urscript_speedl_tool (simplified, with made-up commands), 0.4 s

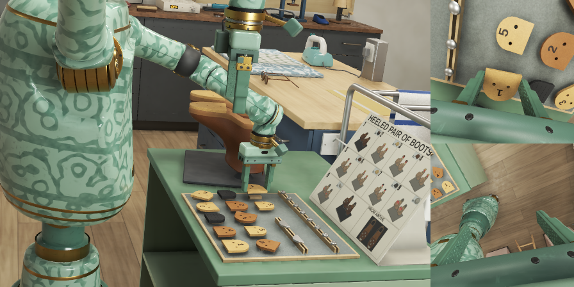R 63 270 1214, 0 100 0, 8 0 -100, 110. L 179 653 1851, -1 100 0, -94 -1 -35, 57. Base. Camera 702, 3 28 96, 99 -10 0

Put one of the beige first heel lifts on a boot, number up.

right: speedl(in_tool([0.000, 0.000, 0.000, 0.00, 0.00, 0.00]), a=5)
right: rq_move(0)
left: speedl(in_tool([-0.023, -0.008, -0.209, 0.01, -0.02, 0.55]), a=5)
left: rq_move(146)
set_base([0.000, 0.000, 0.000])
